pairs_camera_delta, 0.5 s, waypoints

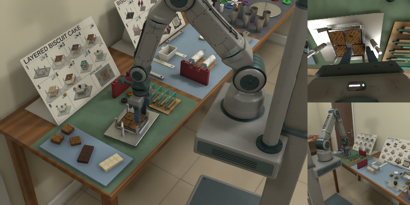R -52 53 1713, -1 77 64, 44 -57 69, 45. Base. Camera 1982, 1 -77 -64

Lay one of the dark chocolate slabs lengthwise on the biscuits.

position x=+1 y=-3 z=-1 rotation rx=-5.5 ry=-1.7 rz=+1.9 | base forward=+0 left=+0 turn_left=+0.0
